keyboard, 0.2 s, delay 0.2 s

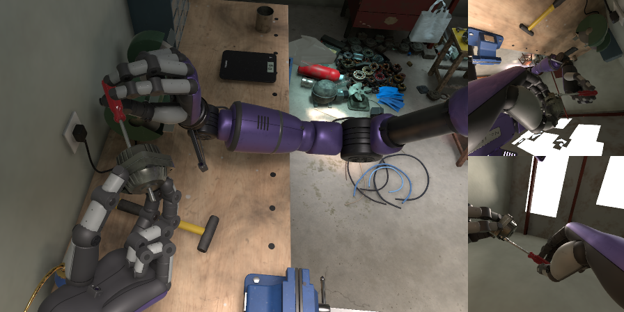R -207 504 503, -78 -45 -43, 50 -87 0, 15, tips 27 58 217, 42 99 219, 12 100 219, -18 75 98, -39 74 88. L -137 523 310, 31 -56 77, -50 -78 -37, 70, tips 26 -32 218, 42 -130 219, 11 -126 219, -18 -75 98, -39 -73 89. Camera 981, 3 81 58, 100 -3 0

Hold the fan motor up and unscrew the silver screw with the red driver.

R> a1 f1 w1 i2 e1 l4 x15 L> d3 w1 k2 q1 j5 x15
